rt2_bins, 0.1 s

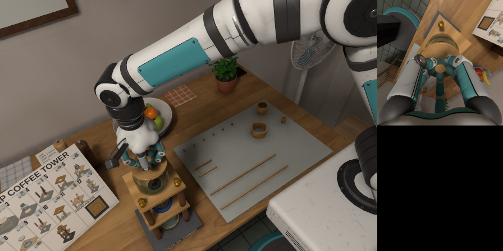R 422 401 397, 0 -1 -100, 95 -31 0, 18, tips 0 -16 146, 16 -5 147, 10 14 147, -10 14 146, -15 -5 147. Base. Camera -6 464 949, 62 -29 -73, -51 -85 -10

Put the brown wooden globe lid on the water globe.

0 128 129 128 128 128 128 250 128 128 128 128 128 128 128 128 128 128 128 128 128 128 128 128 128 128
